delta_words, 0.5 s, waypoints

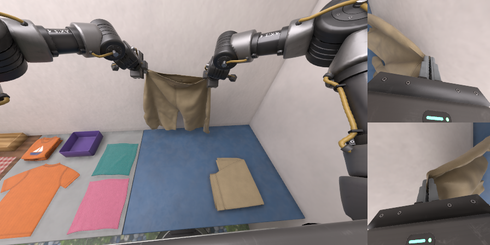R 139 311 629, 4 60 80, -2 80 -60, 3. L -209 275 651, 4 60 80, 3 -80 60, 3. Base. Camera 837, 0 72 70, 100 0 0

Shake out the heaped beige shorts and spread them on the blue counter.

R right 3 down 19 away 13 tipaway 2 cw 1 tipleft 1 close 3 L right 1 down 18 away 14 tipaway 2 cw 2 close 2 B500500500
